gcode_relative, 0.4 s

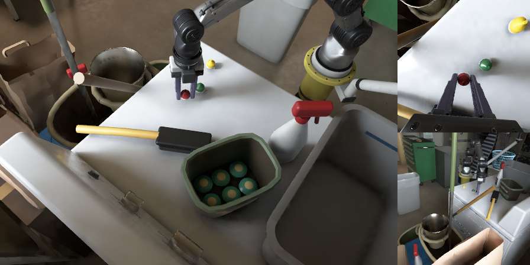R 522 144 949, 1 -1 -100, -100 -3 -1, 28. Camera 591 666 1637, -11 -49 -86, -99 13 5

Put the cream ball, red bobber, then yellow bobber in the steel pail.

G91 G1 X65.1 Y-58.1 Z19.9 A-2.0 B-5.9 C7.0 S0.1
